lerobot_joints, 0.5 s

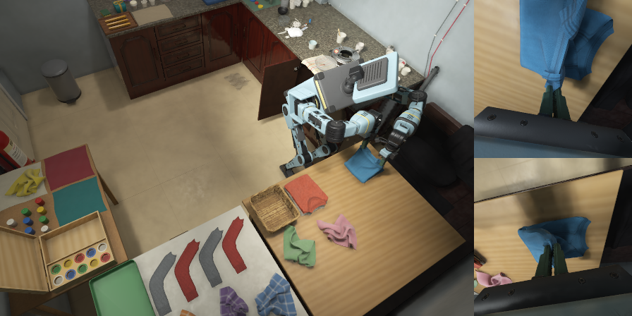R joints 148 10 -98 113 95 -87 95, 429 0 884, 26 -10 -96, -8 99 -13, 6. L joints 144 15 -103 85 103 -75 74, 576 15 885, 15 -10 -98, -9 99 -12, 4. Torso joints 277. Base. Camera 1060 -1220 2361, -50 27 -83, 44 90 3
{"right_j1.pos": 147.5, "right_j2.pos": 10.3, "right_j3.pos": -97.8, "right_j4.pos": 112.9, "right_j5.pos": 95.2, "right_j6.pos": -87.0, "right_j7.pos": 95.4, "right_grip.pos": 5, "left_j1.pos": 144.0, "left_j2.pos": 14.6, "left_j3.pos": -103.0, "left_j4.pos": 84.9, "left_j5.pos": 103.0, "left_j6.pos": -75.2, "left_j7.pos": 74.3, "left_grip.pos": 4, "t1.pos": 276.6, "forward.pos": 0.0, "left.pos": 0.0, "turn_left.pos": 0.0}

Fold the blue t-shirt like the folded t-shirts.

{"right_j1.pos": 144.3, "right_j2.pos": 10.7, "right_j3.pos": -94.9, "right_j4.pos": 112.8, "right_j5.pos": 93.3, "right_j6.pos": -90.3, "right_j7.pos": 95.6, "right_grip.pos": 4, "left_j1.pos": 144.0, "left_j2.pos": 14.6, "left_j3.pos": -103.0, "left_j4.pos": 84.8, "left_j5.pos": 103.0, "left_j6.pos": -75.2, "left_j7.pos": 74.2, "left_grip.pos": 0, "t1.pos": 276.6, "forward.pos": 0.0, "left.pos": 0.0, "turn_left.pos": 0.0}
